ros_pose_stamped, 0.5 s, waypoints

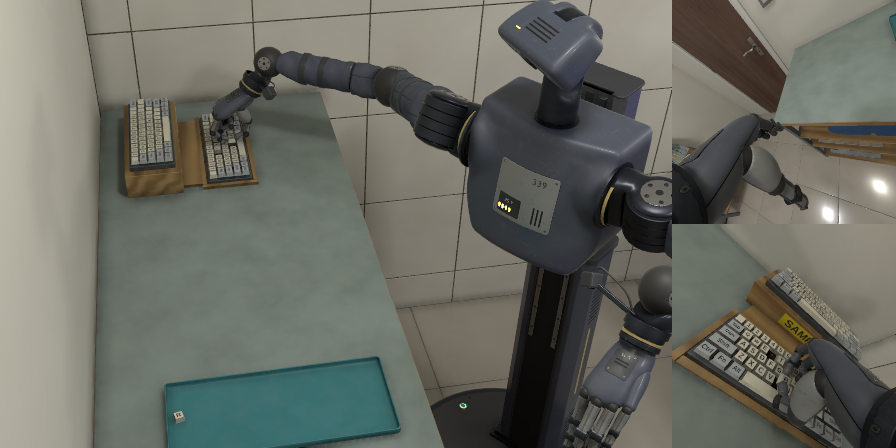R 110 -827 36, 0 0 -100, 83 -55 0, 4, tips 18 33 106, 18 59 108, 7 45 63, -10 43 56, -22 42 51. L 460 351 223, 0 0 -100, -100 0 0, 96, tips 15 12 123, 21 -106 124, 4 -106 125, -13 -107 122, -28 -104 102. Base. Camera 1396 694 1284, -59 -54 -61, -68 74 1
right_pose: {position: {x: 0.1095, y: -0.8266, z: 0.0364}, orientation: {x: -0.881, y: -0.473, z: 0.000, w: 0.001}}
right_gripper: {position: 0.0043}
right_thumb: {thumb_x: 0.0177, thumb_y: 0.0329, thumb_z: 0.1063}
right_index: {index_x: 0.0182, index_y: 0.0594, index_z: 0.1078}
right_middle: {middle_x: 0.0067, middle_y: 0.0450, middle_z: 0.0626}
right_ring: {ring_x: -0.0100, ring_y: 0.0426, ring_z: 0.0560}
right_little: {little_x: -0.0216, little_y: 0.0417, little_z: 0.0510}
left_pose: {position: {x: 0.4600, y: 0.3506, z: 0.2231}, orientation: {x: 0.707, y: -0.707, z: 0.000, w: 0.000}}
left_gripper: {position: 0.0960}
left_thumb: {thumb_x: 0.0151, thumb_y: 0.0120, thumb_z: 0.1231}
left_index: {index_x: 0.0211, index_y: -0.1057, index_z: 0.1242}
left_middle: {middle_x: 0.0040, middle_y: -0.1062, middle_z: 0.1253}
left_ring: {ring_x: -0.0125, ring_y: -0.1069, ring_z: 0.1215}
left_little: {little_x: -0.0281, little_y: -0.1044, little_z: 0.1022}
base: {forward: 0.0000, left: 0.0000, turn_left: 0.000}

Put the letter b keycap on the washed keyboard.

right_pose: {position: {x: 0.1077, y: -0.8261, z: 0.0265}, orientation: {x: -0.879, y: -0.477, z: 0.000, w: 0.001}}
right_gripper: {position: 0.0000}
right_thumb: {thumb_x: 0.0179, thumb_y: 0.0385, thumb_z: 0.1031}
right_index: {index_x: 0.0194, index_y: 0.0533, index_z: 0.1045}
right_middle: {middle_x: 0.0067, middle_y: 0.0450, middle_z: 0.0625}
right_ring: {ring_x: -0.0105, ring_y: 0.0421, ring_z: 0.0564}
right_little: {little_x: -0.0209, little_y: 0.0408, little_z: 0.0517}
